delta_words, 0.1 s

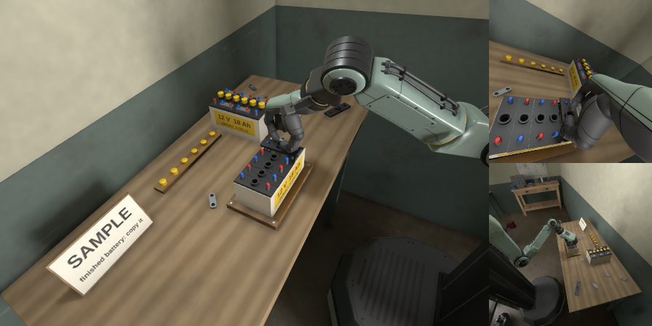R 48 428 493, -9 99 -5, -46 0 89, 5, tips 22 38 129, 24 70 131, 8 55 76, -13 52 67. Base. Camera 539, -6 70 71, 100 9 0

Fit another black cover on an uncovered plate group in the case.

R down 6 close 5t501507497i501493497m500499501r500500500
